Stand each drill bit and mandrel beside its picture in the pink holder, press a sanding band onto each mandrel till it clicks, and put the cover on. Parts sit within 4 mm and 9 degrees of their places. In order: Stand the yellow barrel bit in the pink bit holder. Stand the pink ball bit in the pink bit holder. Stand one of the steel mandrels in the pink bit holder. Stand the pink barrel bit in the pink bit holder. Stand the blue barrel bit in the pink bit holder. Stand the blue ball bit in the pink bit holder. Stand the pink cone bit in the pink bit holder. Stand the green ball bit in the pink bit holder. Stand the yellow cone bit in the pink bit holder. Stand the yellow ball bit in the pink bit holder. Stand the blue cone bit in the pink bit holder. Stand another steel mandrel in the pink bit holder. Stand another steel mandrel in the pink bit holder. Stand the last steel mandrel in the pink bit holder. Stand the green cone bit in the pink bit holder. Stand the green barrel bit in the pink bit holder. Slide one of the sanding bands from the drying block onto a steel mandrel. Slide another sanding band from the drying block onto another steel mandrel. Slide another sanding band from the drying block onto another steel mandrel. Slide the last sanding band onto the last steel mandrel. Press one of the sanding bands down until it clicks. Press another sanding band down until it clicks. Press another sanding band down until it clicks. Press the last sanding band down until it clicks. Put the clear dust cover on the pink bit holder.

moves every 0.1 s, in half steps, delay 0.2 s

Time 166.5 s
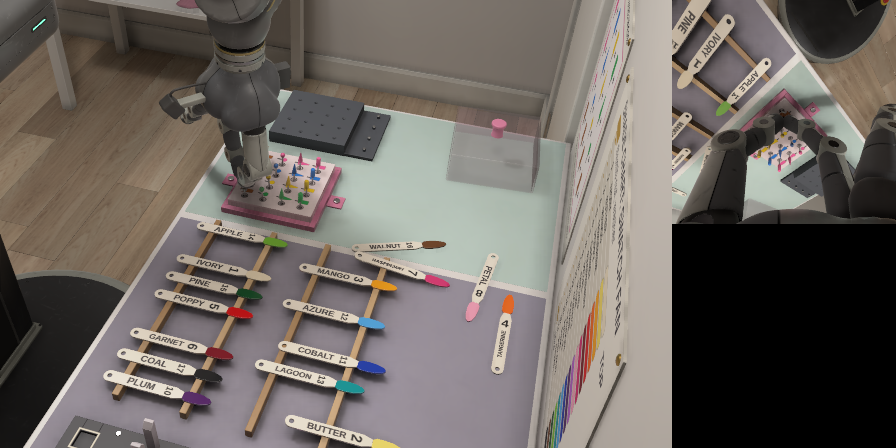C542 R470669458496600507453492588000t500488676i530621660m500507678r470624658e418518462

R500512500
R498514501i500499500r500494504
Rr500494504
Rr500495504
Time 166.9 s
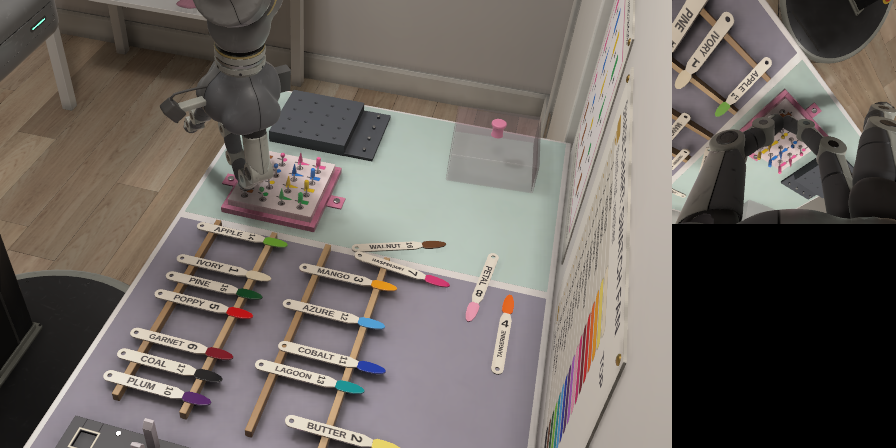C542 R470670458496600507453492588000t500489675i530613667m500506677r470618663e419519462

Rt500502500r500496503
hold
hold
R497502499
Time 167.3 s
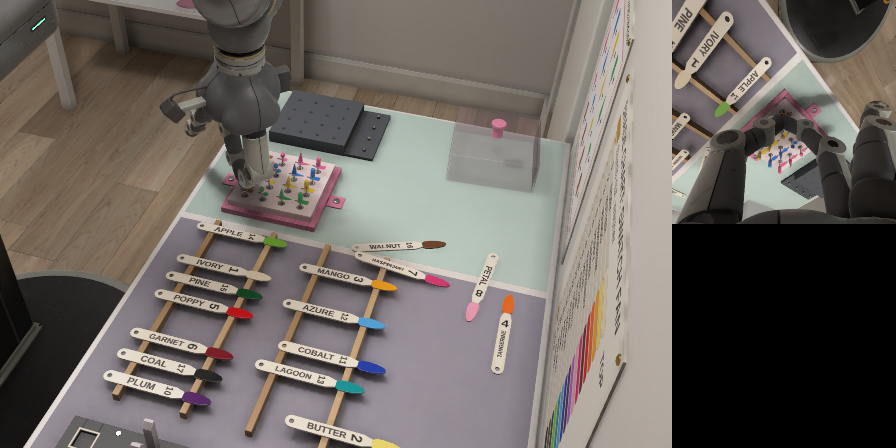C542 R470670458497600507453492588000t500489675i530611668m500506677r470612667e419519462

R499490503
R504484518
R510482533
R510496533m500496498
